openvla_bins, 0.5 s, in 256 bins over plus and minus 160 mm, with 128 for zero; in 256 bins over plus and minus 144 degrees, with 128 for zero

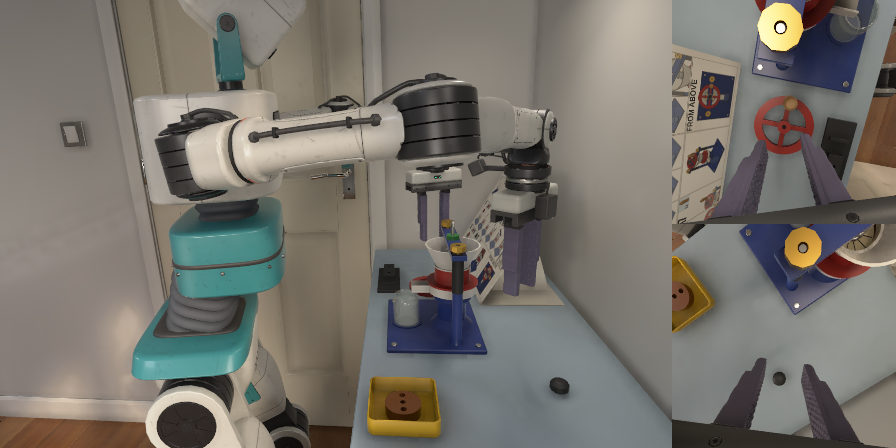R 315 101 758, 5 96 27, 77 -21 61, 44. L 247 27 1125, 6 96 27, -98 11 -19, 41. Base. Camera 495, -6 -96 -27

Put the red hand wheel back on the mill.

166 208 109 130 156 136 88 130 170 146 127 116 124 82 128 128 128
